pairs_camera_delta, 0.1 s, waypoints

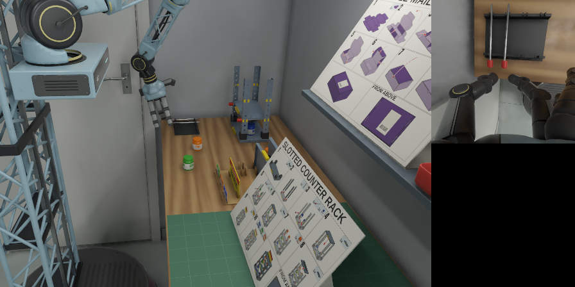R -244 -138 1667, 23 78 58, 16 56 -82, 20, tips 0 -23 176, 30 124 157, 0 20 178, -30 125 157. Base. Camera 1509, 3 -89 -45

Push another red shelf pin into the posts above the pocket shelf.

position x=+3 y=+11 z=+7 grip=-1 thumb thumb_x=+0 thumb_y=+0 thumb_z=+0 index index_x=+0 index_y=+1 index_z=+0 middle middle_x=+0 middle_y=+0 middle_z=+0 ring ring_x=+0 ring_y=+1 ring_z=+0 | base forward=+1 left=+0 turn_left=+0.0
